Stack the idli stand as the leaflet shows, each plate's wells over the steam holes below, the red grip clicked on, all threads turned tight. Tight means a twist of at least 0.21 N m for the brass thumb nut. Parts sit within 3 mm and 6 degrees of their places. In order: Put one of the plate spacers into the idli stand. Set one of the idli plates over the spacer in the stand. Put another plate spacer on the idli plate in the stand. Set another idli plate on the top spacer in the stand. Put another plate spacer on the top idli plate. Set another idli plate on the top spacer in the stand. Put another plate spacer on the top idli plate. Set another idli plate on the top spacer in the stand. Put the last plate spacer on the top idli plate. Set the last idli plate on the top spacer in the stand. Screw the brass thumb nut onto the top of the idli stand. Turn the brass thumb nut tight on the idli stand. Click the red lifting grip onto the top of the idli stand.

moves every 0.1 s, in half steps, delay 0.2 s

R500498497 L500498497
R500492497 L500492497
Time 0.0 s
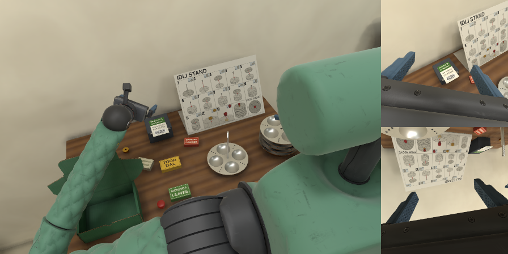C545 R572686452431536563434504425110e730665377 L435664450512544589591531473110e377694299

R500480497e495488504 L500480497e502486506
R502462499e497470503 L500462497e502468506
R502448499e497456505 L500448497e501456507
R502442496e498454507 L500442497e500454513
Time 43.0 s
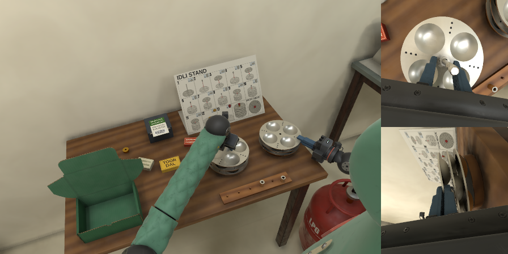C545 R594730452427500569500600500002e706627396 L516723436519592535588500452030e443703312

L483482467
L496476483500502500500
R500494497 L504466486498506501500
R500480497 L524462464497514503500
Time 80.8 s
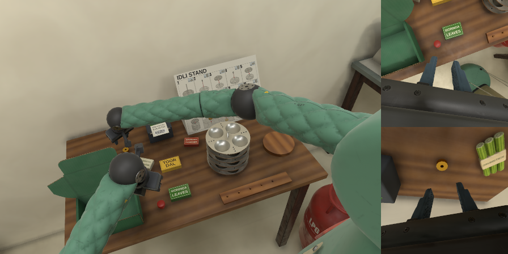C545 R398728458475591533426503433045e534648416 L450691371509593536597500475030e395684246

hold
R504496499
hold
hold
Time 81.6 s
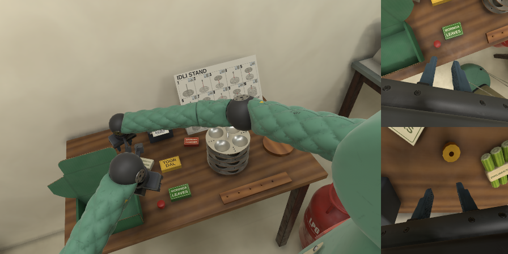C545 R399737458478594528421500438045e530652412 L450691371509593536597500475030e395684246

R512526446
R510528453
R508526467
R504520483
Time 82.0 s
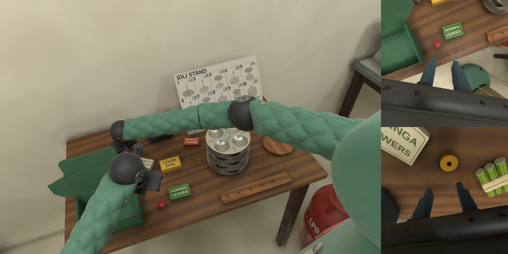C545 R400741450478593529421500438045e533654412 L450691371509593536597500475030e395684246

R505516493
R504508499
hold
R503496497
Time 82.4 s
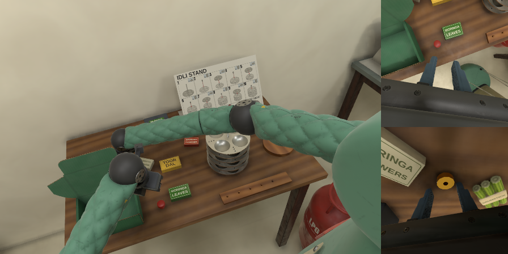C545 R400746446478593529421500438045e533657411 L450691371509593536597500475030e395684246

R503496497500500500460
R504496499500500500460
R504496499500500500460
R503496500500500500465
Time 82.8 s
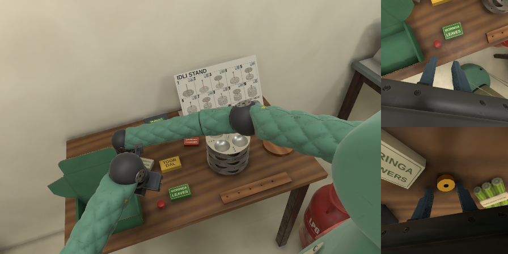C545 R400747446478593529421500438045e533658411 L450691371509593536597500475030e395684246

hold
hold
hold
hold
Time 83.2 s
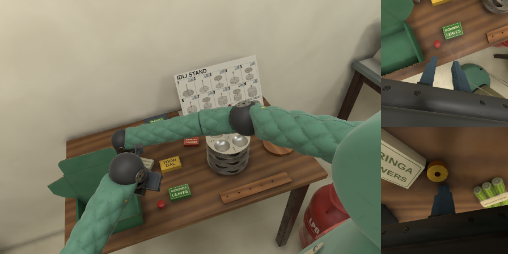C545 R400747446478593528421500438000e533658411 L450691371509593536597500475030e395684246

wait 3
R504496499
R506496500
hold
hold
R504496499
hold
